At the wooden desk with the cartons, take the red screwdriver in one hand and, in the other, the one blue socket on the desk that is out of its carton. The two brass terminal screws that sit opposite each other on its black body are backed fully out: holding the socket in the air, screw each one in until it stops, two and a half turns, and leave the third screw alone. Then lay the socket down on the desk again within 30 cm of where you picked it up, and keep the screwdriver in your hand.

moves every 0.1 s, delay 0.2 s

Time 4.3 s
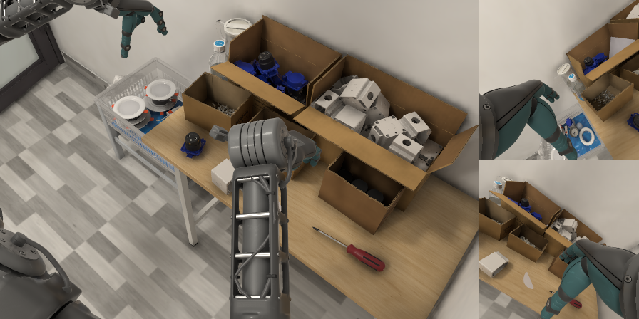C553 R520661361500600500564501577096t515488623i521606624m504606625r487607622e498636254 L442655453500600500436500423096t515512623i523394624m506394625r490461568e345648440

R539521482505498499500t500513501i500486501m500488500r500488500 L525511465500492500500t500487501i500513500m500512500
R546523478505498499500t500512500i500489500m500488500r500488500 L530513458500491500500t500488500i500511500m500512500
R546523479506497499500t500512500i500489500m500488500r500488500e493482482 L530513459500491500500t500487500i500505500m500512500
R544524481506497499500t500512500i500490500m500488500r500488500e494492488 L529513461501491500500t500495500i500505500m500511500
R544525481506498499500t500512500i500489500m500488500r500488500 L528515462501491500500t500495500i500504500m500505500
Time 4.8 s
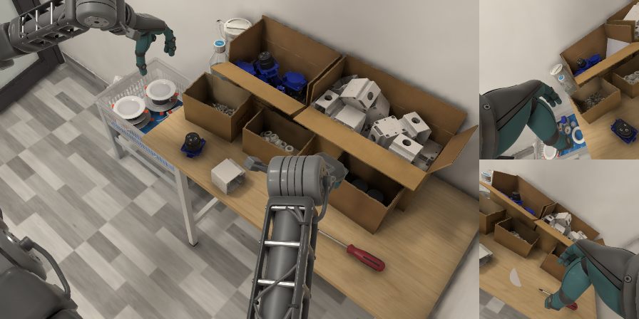C553 R535669354500600506562495579069t515505624i521588626m504590625r488590622e496629246 L452660439500600500445500417069t515496624i524414625m506410625r490460567e356650436

R545524480506498499500t500502500i500497500m500496500r500494500 L527520462500491500500t500497500i500502500m500501500r500500499e531497485
R545524480506498499500t501512499i500493499m500497499r500495500 L523526467500491500500t501485499i499507500m500505499r500500498e524488493
R544525481506498499500t500502500i500495500m500495500r500496500 L516532478500493500500t500497500i500502500m500502500r500500499e514487499
R540528483506498499500t500503500m500495500 L509537488500495500500t500501500m501500500e505494500
R532533486506498498500t500502500i500498500m500499500 L503540495499497499500i500498500r500500501e498505498
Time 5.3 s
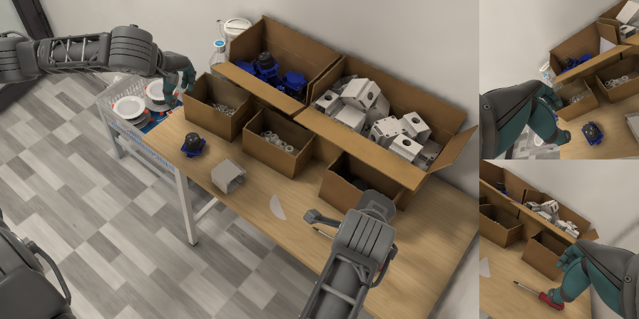C553 R559682344501599517558486580043t515519624i521576625m504578625r488577622e493630243 L466670421500600501459500409048t516483624i523420625m506420625r490460565e373650429

R521539490505498498500t501518496i500491498m500497499 L501541498499497499500m500499500e495513495
R509543495505498499500t500501500i500501500m500499500 L499542500500497500500i500499500e495516493
R502537499504498499500i500502500 L500535500500498500500t500501500e497512493
R500522500i500505501 L500520500
hold
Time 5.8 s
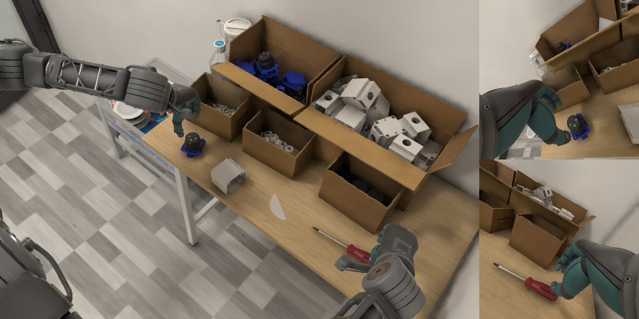C553 R570700339501596527555477580029t516527623i521570625m504573625r488574622e491646249 L467691419500600500465500406053t515487624i523419625m506419625r490460566e373652427

hold
hold
hold
R496509499 L503508502
R494516499 L507516504500499500500
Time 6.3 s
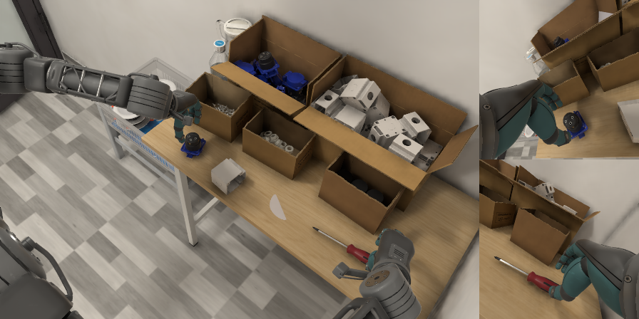C553 R571704339502596528554476580037t515521624i521573625m504573625r488574622e489650251 L467694419500600500465500406054t515488624i523419625m506419625r490460566e373654426

R494518500 L506518503
R497513501 L503514501
R499510503 L501511500
R500509503 L500510500
L500507500
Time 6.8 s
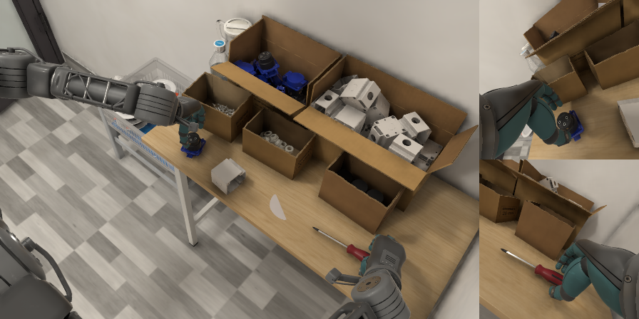C553 R569710339502596528554476580037t515521624i521573625m504573625r488574622e488653251 L469700420500600500466500406054t515488624i523419625m506419625r490460566e374656424

hold
R500502500t499499500
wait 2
L499500500
L498501500
Rt498499500
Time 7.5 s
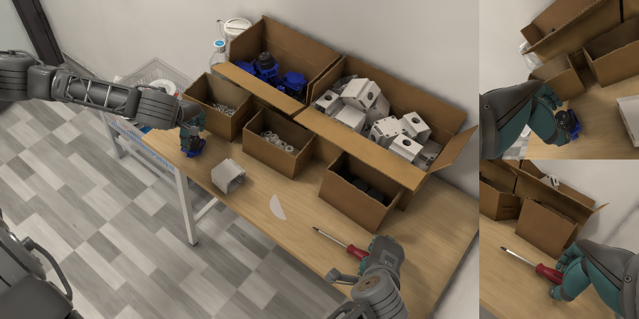C553 R569712340502596527554476580037t516521624i521573625m504573625r488574622e488654252 L469703420500600500466500406054t515488624i523419625m506419625r490460566e373657423

hold
Rt498504500i500494500m500494500r500494500 Lt500494500i500506500m500506500
Rt499511500i500488500m500488500r500488500 Lt500488500i500512500m500512500
Lt500488500i500512500m500512500
Rt501507498i500496498m500499499r500495500 Lt500493500i500504500m500507500
Rt502518494i499492496m500499498 Lt501491498i500505499m500504499r500500499
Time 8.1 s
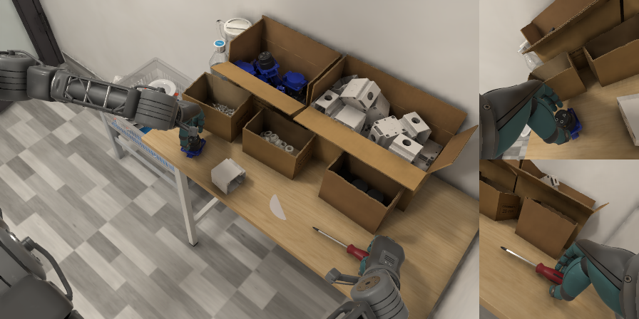C553 R569712340502596527554476580028t515525624i521568626m504568625r488568622e488654252 L469703420500600500466500406043t515483624i524424626m506424625r490460566e373657423

Rt504531486i499484493m500494496r500499499 Lt502478493i499511497m500510496r500500497
Rt503531486i499481493m500491496r500497499 Lt503466486i498518494m500516493
Rt503530487i500478492m501489496r501492497 Lt503466486i498519494m499517493r500500497
Ri500477492 Lt503466486i497521493m499519492r500500497
hold
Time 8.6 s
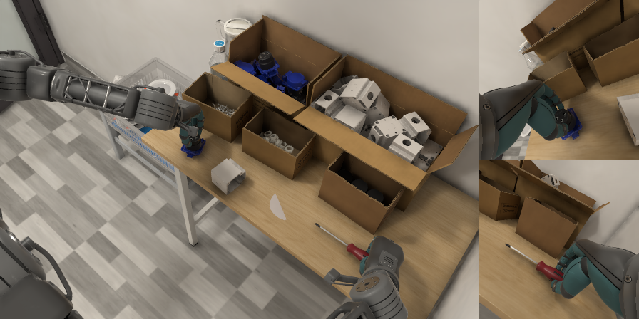C553 R569712340502596527554476580018t516533622i520566625m504565624r487564622e488654252 L469703420500600500466500406027t516473623i524431625m506431625r490460564e373657423

Rr500495498 Lt503468487i497520494m500518493r500500497
Lt503470489i498518495m500515494r500500497
Rt501531486 Lt503474491i499515496m500513495
Lt502477492i499513496m500511496r500499498
Lt502480494i498511497m500509497
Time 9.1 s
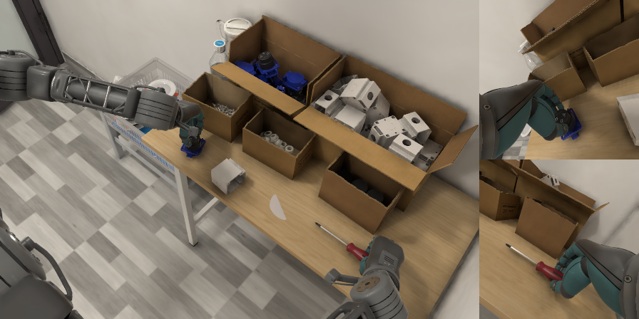C553 R569712340502596528554476580018t517532623i522565625m505564624r488562621e488654252 L469703420500600500466500406026t515473624i524432625m506432625r490460559e373657423

R500499500 L500499500t501484495i498510497m500508497r500499499
R500491500 L500495500r500499499
R499480500 L500490500t502481495m499509497
R498465500 L500488500t502475492i498513497m499512496r500499499
R496453501t500531486 L500487500t503470490i498515496m499514495r499499499
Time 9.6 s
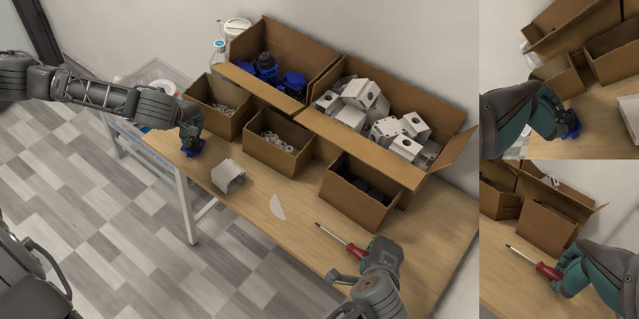C553 R568711340502596528554476580018t517532623i522565625m505564624r487562621e488654252 L469702420500600500466500406027t515474624i524432625m506432625r490459557e373657423

R493447503 L500483499t503470489i498516495e502492505
R488448506500500500500 L500477499t503470489i498517495m500515494
R479454514502501499500 L500474500t503471490r500499500
R469462522503501498500 L499473500t503472491i498516496m500514495
R461472527504501498500 L498474499t502474491i498515496m500513495
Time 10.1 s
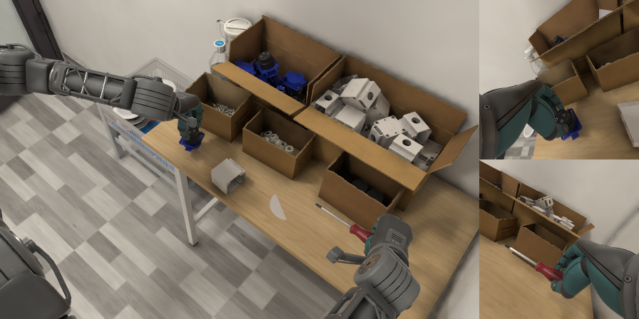C553 R566688341502596527554476580018t516532623i522565625m505564624r487563621e490640244 L469694420500600500466500406027t515474624i524432625m505433625r489457556e374654425

R459478530504500497500 L499474499t502476492i498513496m500511496
R458481531504500497500 L498474500t502479494i499512497m500510497
R458481531504501497500 L498474501t501481495i499511497m500509497e503488506
R458481531504501497500t500530487r501494498 L496474502t501482495i499510497e501483510
R458481531504501497500 L493475503501500500500t501483495m500508497e499479513
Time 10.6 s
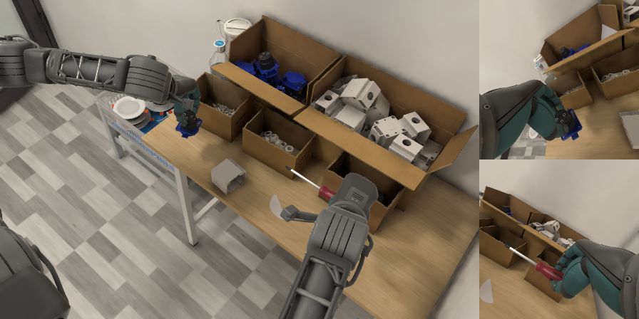C553 R547673355508594533554469578018t516532623i522565625m505564624r487563621e489635240 L468681419500600500466500406027t515474624i524432625m506433625r489456556e375650427

R459481531504500497500 L491475503503502499500t502484496i498509498e494482514
R460482530504500498500 L490476504504505498500t502481495i498510498m500509497
R460482530504500498500 L488478505505506497500t503477493i498512497m500511496
R458481531504501497500 L486478506505506497500
R458481531504501497500 L485479507506505497500
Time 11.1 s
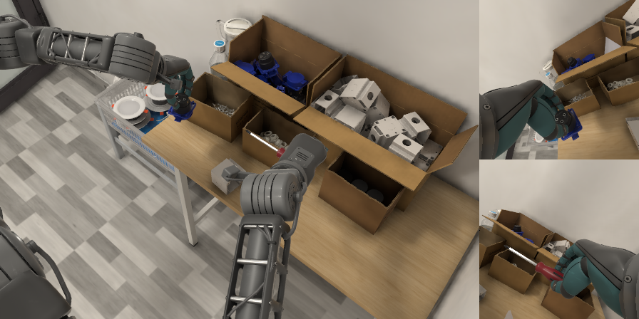C553 R526664371513591539553461575018t516531623i522564625m505564624r488563621e489645246 L465668421502600503463504407028t515475624i524432626m506433625r489456556e374641433

R458481531504501497500 L484480508506505497500t502478494
R459481531504500497500t499530487i498480492m500491497 L484481507505505496500
R458481531504500497500 L484481507505506496500
R458481530504501497500 L484481507506506497500t502479494i499511497m499509497
R460481528504501496500 L484481508506505497500t502480495e480489511
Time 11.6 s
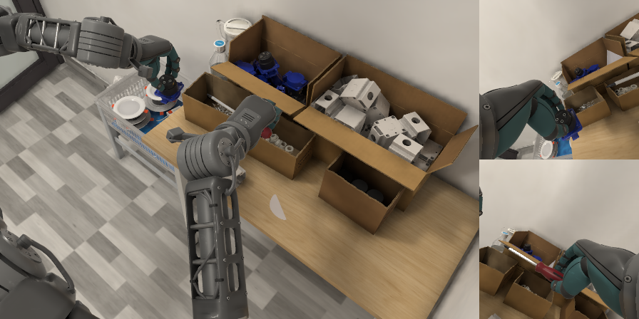C553 R505654387518587545552453571018t516531623i521564625m505564624r488563621e490659264 L457657424509599513455515412027t515475624i524432626m507433625r489456556e365638439

R469484519507500493500 L485480508505505497500t502481495
R479489510511500491500t500529487 L485481507505505497500i498510497
R486493502513500489500 L484481506505506497500t502482495m500508497
R489494500514500488500e487510485 L484482506505506497500
R491495500515499488500 L484481508505505497500
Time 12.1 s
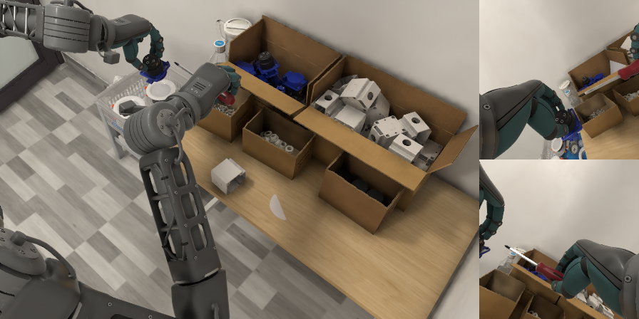C553 R488645399528579554547440564018t515532623i519564625m504564625r488563621e486669282 L449647429516596521448527419027t515475624i524432626m506433625r489456556e354634444

R492495501515499488500 L484480508506505496500t502480494
R491495500515500488500 L484481507506505496500i499511497m500509497
R490494500515500487500 L485483507505505497500t501479494
R491494500515500487500e476514491 L490489505i498512497
R493494500515500488500e475514493
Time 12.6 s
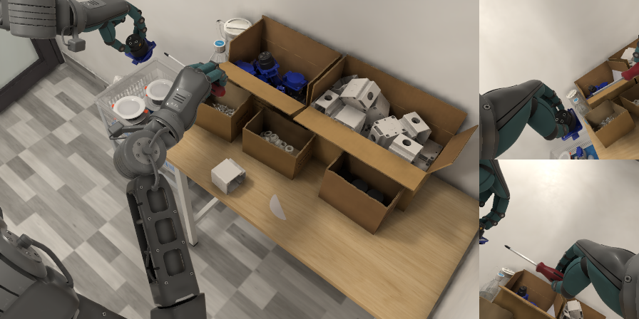C553 R483641399542555572532417545018t515531623i519564625m504564625r488563621e477675274 L441637432525592529442538428027t516475624i524432625m506433625r489456556e342630447

R493494499515500488500e470516495 L501499500
R492494500515500487500e467516498 L501500500501500500500
R491495501515500487500e470514501
R492497502514500488500e481509503
R494500502514500488500e499501504 Lt502480495i499511497
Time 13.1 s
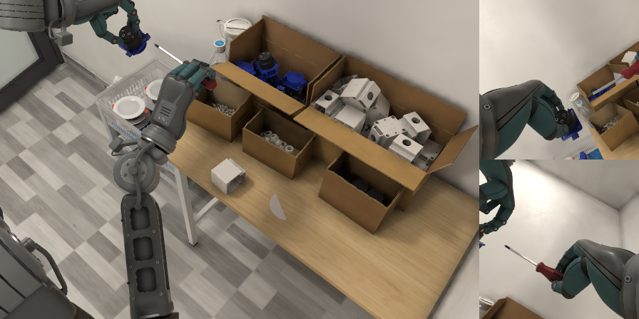C553 R480636400551524583512403521018t515531623i519564625m504564625r488563621e463683271 L439634434527591531441541430027t515475624i523432625m506433625r489456556e338629448

R496501503515500487500 L501499500
R496501503515500487500
R496501503515500487500
R495502504515500488500 Lt502482495i498510497m500508497
R495503505515500488500
